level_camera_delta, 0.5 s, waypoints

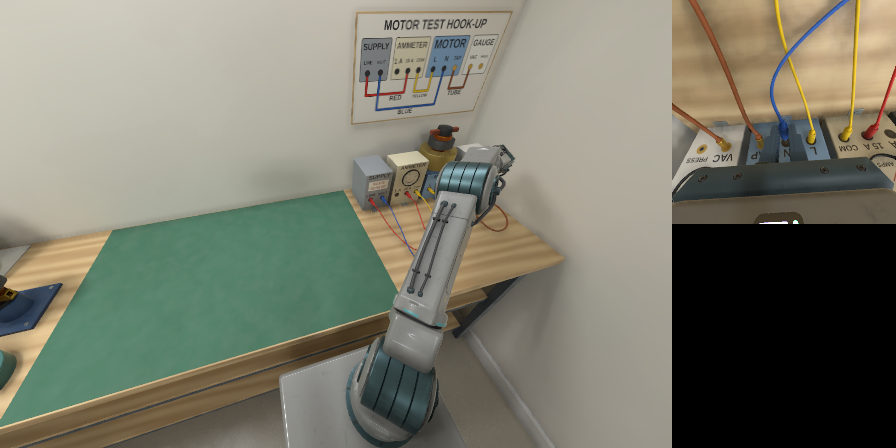R 460 528 733, -14 87 47, -96 0 -27, 12. Base. Camera 608, 0 70 72, 100 0 0

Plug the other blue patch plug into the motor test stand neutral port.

R495517516501499499488 B500500500
